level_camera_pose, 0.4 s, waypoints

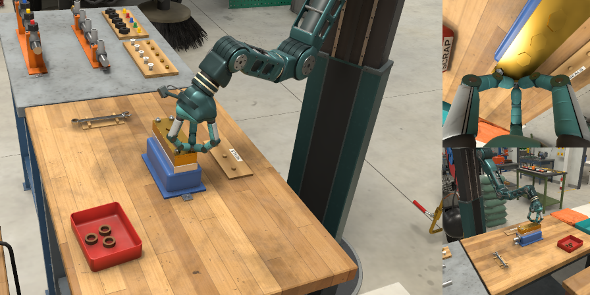R -9 688 1022, -4 100 -2, 85 5 53, 10, tips 0 -13 137, 12 7 137, -12 7 136. Base. Camera 807, 5 55 83, 100 -9 0
R498672505496600498585505553010t500500500i500500500m500500500 B500500500

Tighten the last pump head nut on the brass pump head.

R498672505496600501598505481000t500506496i491495493m509495493
